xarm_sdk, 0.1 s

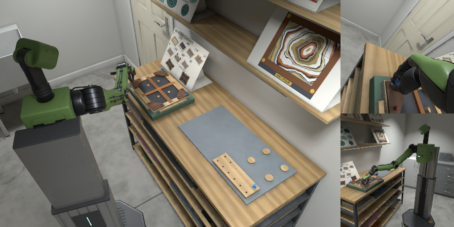R 708 -379 90, 5 -15 -99, 95 -29 9, 1, tips 15 38 125, 24 53 125, 6 53 125, -10 42 57. Base. Camera -918 -293 1294, 70 -15 -70, -26 -96 -6
arm.set_servo_cartesian([708.0, -378.5, 90.0, 174.7, 7.3, 72.2])
arm.set_gripper_position(6)
arm.move_thumb(14.7, 37.5, 124.7)
arm.move_index(23.9, 53.2, 125.3)
arm.move_middle(6.2, 53.2, 125.1)
arm.move_ring(-9.9, 42.3, 57.3)
base.move(0.0, 0.0, 0.0)

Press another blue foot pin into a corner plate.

arm.set_servo_cartesian([708.1, -378.7, 92.8, 174.9, 7.1, 72.4])
arm.set_gripper_position(0)
arm.move_thumb(14.7, 45.7, 122.4)
arm.move_index(23.3, 49.6, 123.7)
arm.move_middle(5.9, 49.5, 123.9)
arm.move_ring(-9.9, 42.3, 57.2)
